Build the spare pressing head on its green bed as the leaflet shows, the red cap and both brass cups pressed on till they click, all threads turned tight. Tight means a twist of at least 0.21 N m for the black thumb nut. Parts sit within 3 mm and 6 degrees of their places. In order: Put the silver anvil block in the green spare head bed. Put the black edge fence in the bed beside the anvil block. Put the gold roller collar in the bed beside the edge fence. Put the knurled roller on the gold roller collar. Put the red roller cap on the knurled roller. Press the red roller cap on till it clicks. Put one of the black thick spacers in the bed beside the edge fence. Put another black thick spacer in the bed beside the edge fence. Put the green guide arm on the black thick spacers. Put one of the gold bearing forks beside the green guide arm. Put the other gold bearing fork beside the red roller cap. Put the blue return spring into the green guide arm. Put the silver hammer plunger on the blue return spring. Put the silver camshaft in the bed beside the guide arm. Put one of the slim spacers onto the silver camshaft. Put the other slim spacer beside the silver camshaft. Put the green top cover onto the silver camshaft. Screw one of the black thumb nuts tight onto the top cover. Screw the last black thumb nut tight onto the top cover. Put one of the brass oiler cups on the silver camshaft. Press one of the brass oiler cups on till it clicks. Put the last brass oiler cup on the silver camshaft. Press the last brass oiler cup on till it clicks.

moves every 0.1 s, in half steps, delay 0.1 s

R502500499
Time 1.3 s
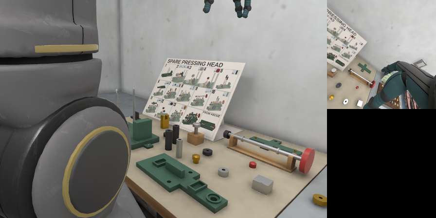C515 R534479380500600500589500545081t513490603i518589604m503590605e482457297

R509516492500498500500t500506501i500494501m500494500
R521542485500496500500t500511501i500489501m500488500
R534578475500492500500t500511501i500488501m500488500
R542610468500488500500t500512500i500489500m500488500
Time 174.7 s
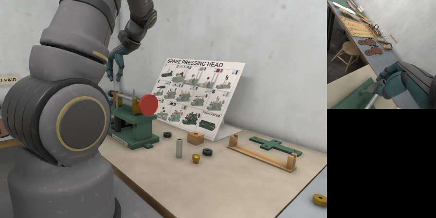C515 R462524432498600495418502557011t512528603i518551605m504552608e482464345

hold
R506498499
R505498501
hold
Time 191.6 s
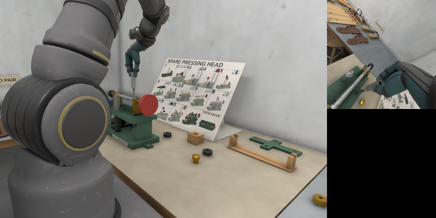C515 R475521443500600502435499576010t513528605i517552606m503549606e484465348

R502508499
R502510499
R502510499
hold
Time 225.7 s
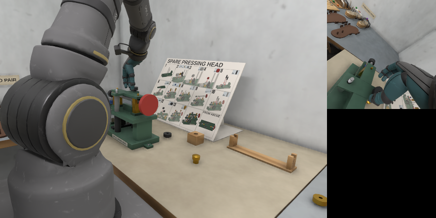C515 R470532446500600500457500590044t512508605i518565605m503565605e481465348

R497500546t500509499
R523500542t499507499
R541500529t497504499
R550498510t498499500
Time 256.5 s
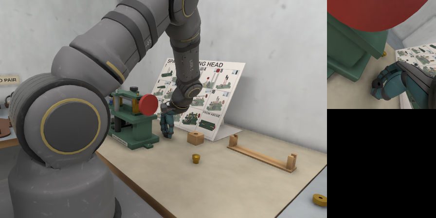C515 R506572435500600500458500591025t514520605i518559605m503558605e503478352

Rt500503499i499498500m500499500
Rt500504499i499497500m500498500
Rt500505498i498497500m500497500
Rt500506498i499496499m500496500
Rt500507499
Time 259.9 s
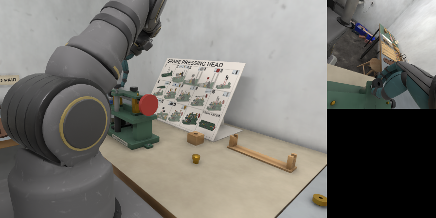C515 R463529433498600501402499483023t514521605i518558605m503556606e490477362

R502506499
R501506497
R501506497
R502506499
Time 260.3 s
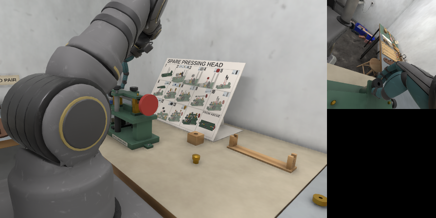C515 R463530432498600501402498482023t514521605i518558605m503556606e491478362

R502508499
hold
hold
hold
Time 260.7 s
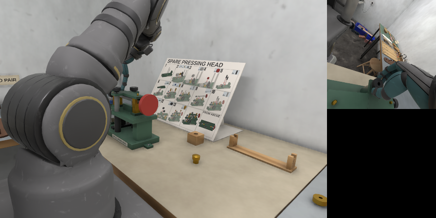C515 R463532432498600501402498483023t514521605i518558605m503556606e491478362

R492500498499500498500t499500500i499500500m500501500
R484498496498500497500t501500500i500500501m500499500
R477498486t500499500i500501500m500501500
R477498477i501502500m500502500
R474498471t501503499i500503499m500504500
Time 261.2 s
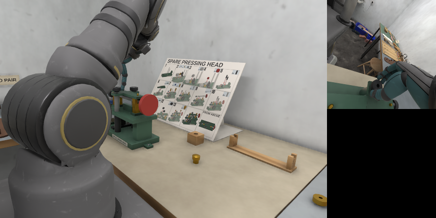C515 R461531432500600500402500483030t513514605i518558606m503556606e490477361

R466498474t501505499i500504500m500504500
R458498488t500504499i500507500m500508500
R456500505t497505499i500505500
R469500526t495505499
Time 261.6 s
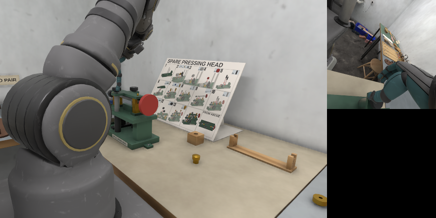C515 R456531428500600500401500483039t517511605i518562605m503561606e488474358

R483500538t493504499m500501499
R506500541t492501499
R523500535t493498500
R535500519t498498500
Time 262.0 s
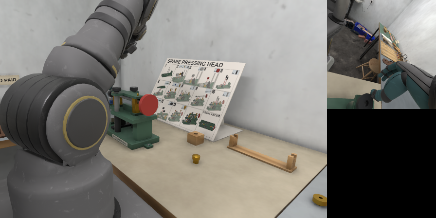C515 R452532434500600500402500483036t512516604i518565605m503565605e487479364

R538498501t501497501
R533498485t502498501
R527498475t503497501
R515498466t506497501
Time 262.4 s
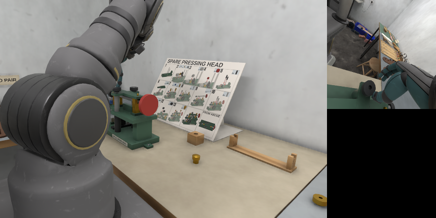C515 R458532435499600500402500482038t508515604i518565605m503565605e489478363

R501498462
R486498464t509502500
R472500472t508506500
R462498488t505509500
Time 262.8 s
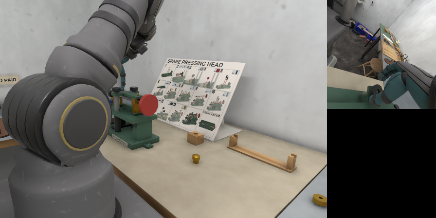C515 R458532429500600500402500483046t514506605i518565605m503565605e489474358

R458498504t502510499
R467498522t498510499
R480500537t496508499
R503500540t493504500
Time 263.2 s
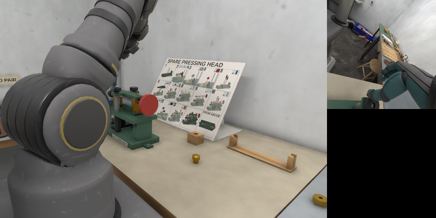C515 R452531429500600500402500483038t520515604i518565605m503565605e487475360

R522500533t495501500
R535500516t496498500
R539500500t498495501
R536500486t499492501
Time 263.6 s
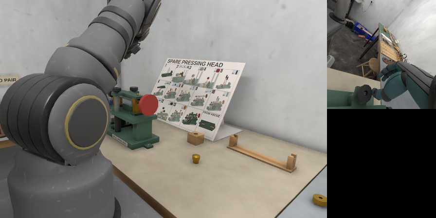C515 R454532435499600500402499482031t513521603i518565605m503565605e487480365

R529500474t502490501
R515500466t504491501
R503500461t507495501
R486498464t509499501
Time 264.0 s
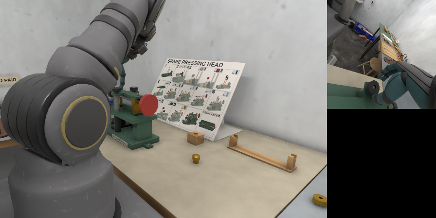C515 R459532432500600500402500482044t507509604i518565605m503565605e490476361

R472498472t508504501
R462498488t506507500
R460498503t503510500
R467498522t499511499
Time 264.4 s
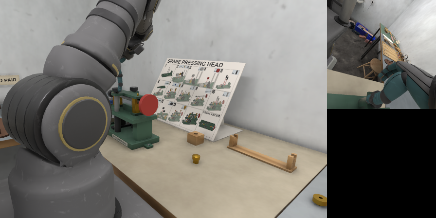C515 R456532428500600500402500483048t517504605i518565605m503565605e489474358

R479500536t495511499
R501500541
R522502533t491502500
R536500518t493499500
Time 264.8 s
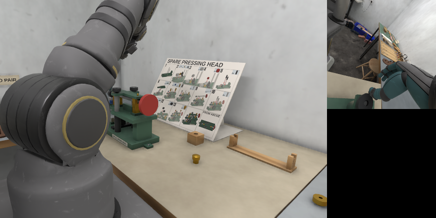C515 R452532433500600500401500483034t518518604i518565605m503565605e487478363

R539500500t494496501
R536500486t497493501
R529500474t500492501
R515500466t503492501
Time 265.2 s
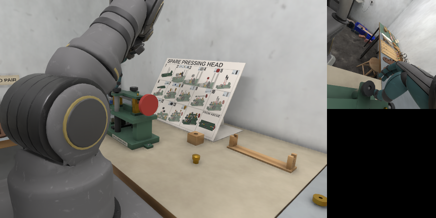C515 R457532435499600500402500483033t508520603i518565605m503565605e489479364

R501500462t506494501
R486498464t509498501e489472474
R473498470t510503501e486476480
R461498486t509508501
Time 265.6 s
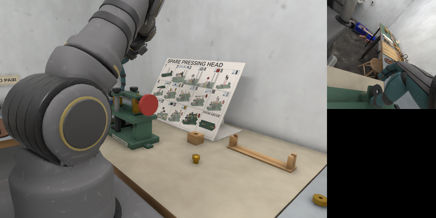C515 R459532430500600500402500483047t508505604i518565605m503565605e489475359

R457498502t505511500
R465498523t500513500
R480500537t496511499
R503500540t493507499
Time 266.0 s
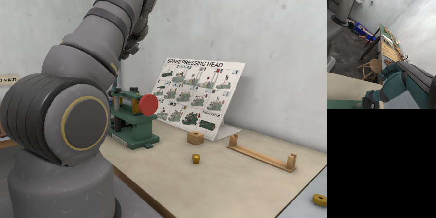C515 R452532429500600500402500483041t522512605i518565605m503565605e487474360

R522500533t492502500
R534500517t494499500
R539500500t495496500
R537500485t497494500
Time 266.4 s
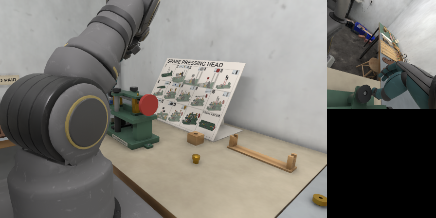C515 R454532435500600500402500483032t513521604i518565605m503565605e487480365

R533498473t500492501
R520498463t504491501
R503498459t507494501
R484498461t508498501
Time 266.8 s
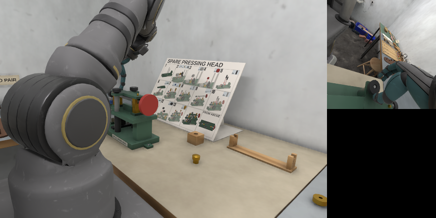C515 R460532432500600500402500483040t506513604i518565605m503565605e489477362

R468498470t507502501
R460500487t505504500
R455500506t502507500
R464500526t500506500
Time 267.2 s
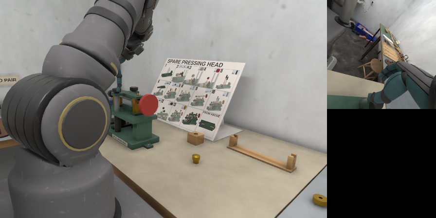C515 R456532427500600500402500483044t516509605i518565605m503565605e488473358

R479498543t497505500
R503498552t494504500
R523500547t495501500
R541500527t496499500
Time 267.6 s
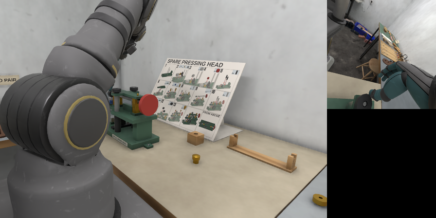C515 R451532433500600500402500483037t516515605i518565605m503565605e486478364

R550500503t498498500
R553498480
R548498467
R531498470
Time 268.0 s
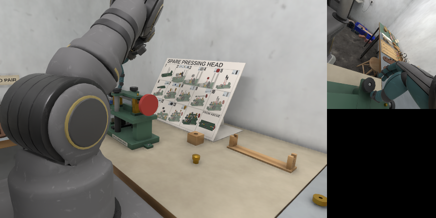C515 R459532436499600500402499483038t512514605i518565605m503565605e489480365

hold
hold
hold
R492498498
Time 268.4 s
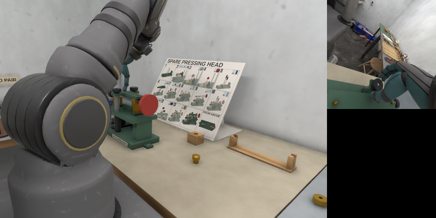C515 R463532432499600500402500483039t512514605i518565605m503565605e490478362

R484500496
R482500485
R486500473
R481498467t501502500
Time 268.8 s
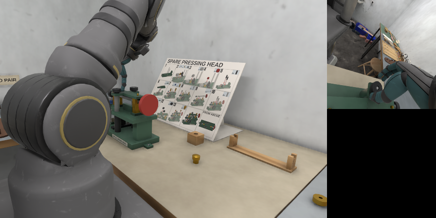C515 R460532431500600500402500483042t511511605i518565605m503565605e490477361

R468498470
R458498488t502506499
R455498506t501508499
R464498529t499508499
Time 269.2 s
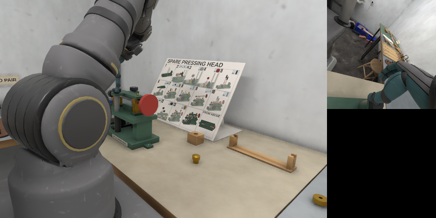C515 R455532427500600500402500483043t515510605i518565605m503565605e488473358

R479498543t496506499
R502500550t496502500
R522500545t498498500
R541500527t500497501
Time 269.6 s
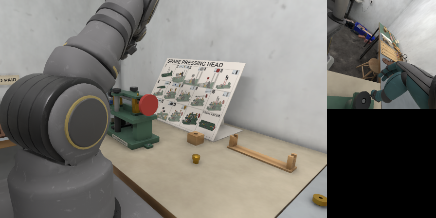C515 R452532436500600500402500483036t512516604i518565605m503565605e486480366

R551500504
R555498479
R548496467
R529496471
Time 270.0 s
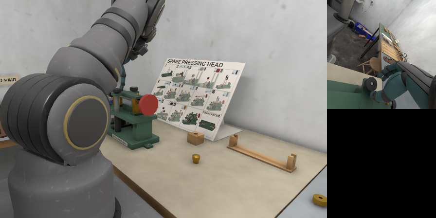C515 R460532435499600500402499483039t513514605i518565605m503565605e489480365

R514498485
hold
hold
hold
Rt500506500i500494500m500495500
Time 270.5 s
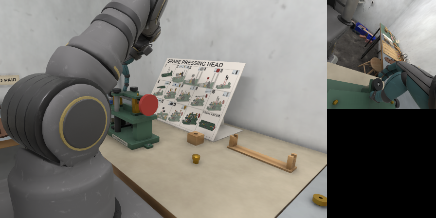C515 R463532432499600500402500483039t513514605i518565605m503565605e491478362

Rt500512500i500489500m500489500
Rt500512500i500488500m500488500
Rt500507498i500496499m500498499
Rt502525490i499485494m501495497
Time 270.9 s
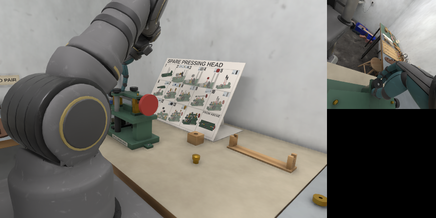C515 R463532432499600500402500483024t513521605i518557606m503556606e491478362

Rt506543474i499472486m501488493
Rt509550463i499465480m501482491
Rt510548464i499465480
R499496498500502500500t510549463i499463478m501480491
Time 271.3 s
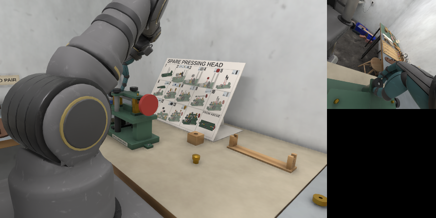C515 R463533432500600500402500483020t511524604i517557605m503556604e491478362

R499496498500504500500
R498496497500508500500i498463479
R500496496500512500500t512548464i497465480
R502496496500516500500t514545469i497468483m497482492
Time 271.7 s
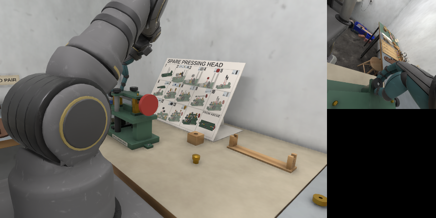C515 R463532432499600500401499487018t506525603i520555605m507556604e491477361

R501496497500520500500t515542474i497472486m497483493
R502496499500524500500t515537479i497476489m497486494
R502496499500526500500t514532485i498479492m500490496
R501496497500528500500t512530487i498480493m500491497
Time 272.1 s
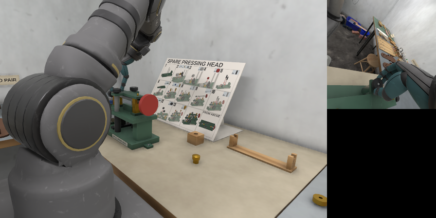C515 R463532433499600500400499499019t510524604i519556605m503555604e491475359

R501498497500528500500t510532485i498478491
R500498496500528500500t508535482i497475489m501491496
R501498495500528500500t507536481i499474488m501491496
R500498493500528500500t506539478i496472486m501490495
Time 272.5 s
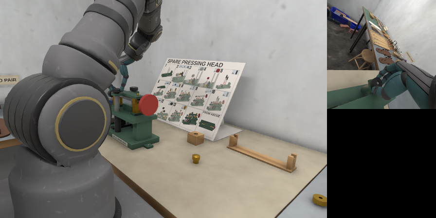C515 R463532433499600500401499516019t514524604i523556605m503554604e490472355

R500498493500528500500t508540477i494472486m500489495
R500498496500526500500t507542474i499469484m501488495
R500498496500526500500t508543472i498468483
R500496496500528500500t508543473
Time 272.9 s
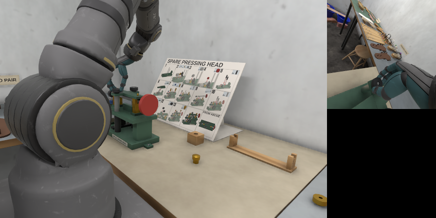C515 R463532433499600500406499533019t514524604i518557605m502554604e488468351

R500496496498528501500
R500496496498530501500
R500498496500532500500t506541475i499469485m501489495
R499498494500536500500t506540476i499470485m501490495
